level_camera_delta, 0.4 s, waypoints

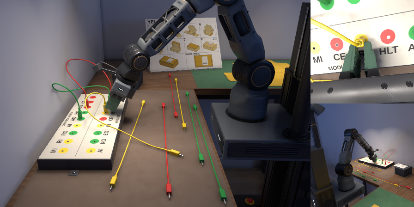R -150 380 864, -48 88 -1, 0 0 100, 11. Base. Camera 442, 0 40 92, 100 0 0

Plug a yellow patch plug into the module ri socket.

R500509500500500497489 B500500500
